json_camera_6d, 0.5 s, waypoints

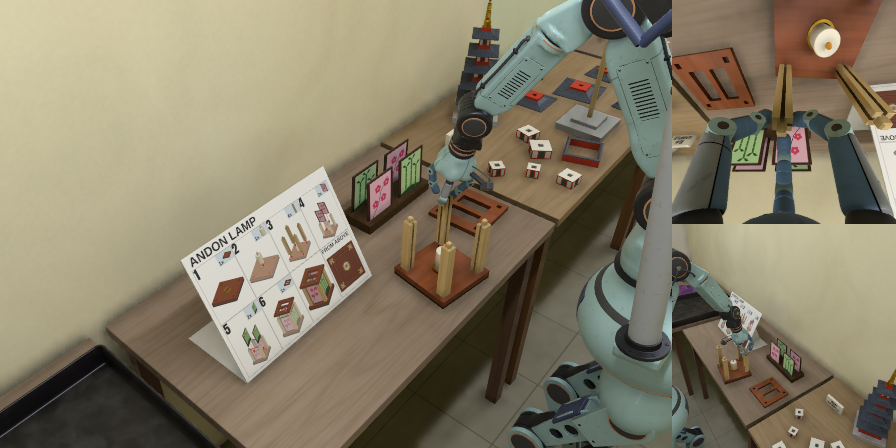R 251 -68 1535, -13 61 78, -97 7 -22, 24, tips 0 -22 147, 15 9 147, -19 11 147. Base. Camera 1104, -2 -77 -63
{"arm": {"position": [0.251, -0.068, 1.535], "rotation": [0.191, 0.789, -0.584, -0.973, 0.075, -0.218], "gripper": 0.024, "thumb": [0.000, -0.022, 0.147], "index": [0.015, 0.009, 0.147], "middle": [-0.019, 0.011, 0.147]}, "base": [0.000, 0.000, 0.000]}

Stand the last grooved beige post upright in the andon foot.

{"arm": {"position": [0.252, -0.061, 1.540], "rotation": [0.185, 0.787, -0.589, -0.974, 0.065, -0.219], "gripper": 0.009, "thumb": [0.000, -0.016, 0.145], "index": [0.010, 0.002, 0.144], "middle": [-0.019, 0.011, 0.147]}, "base": [0.001, 0.000, 0.000]}
